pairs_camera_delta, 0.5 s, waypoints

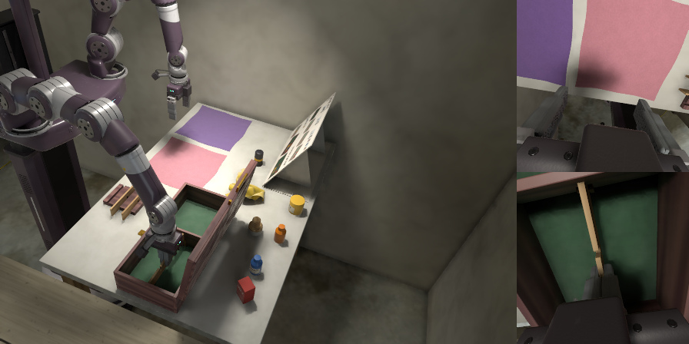R -279 265 1179, -10 74 66, 93 31 -20, 5. L -307 -242 1521, -10 75 65, -35 59 -73, 94. Base. Camera 1060, 11 -75 -66

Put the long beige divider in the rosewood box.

R: position x=-1 y=+4 z=+4 rotation rx=+0.0 ry=+0.0 rz=-0.2 grip=-5 | L: rotation rx=-0.1 ry=-0.1 rz=+0.0
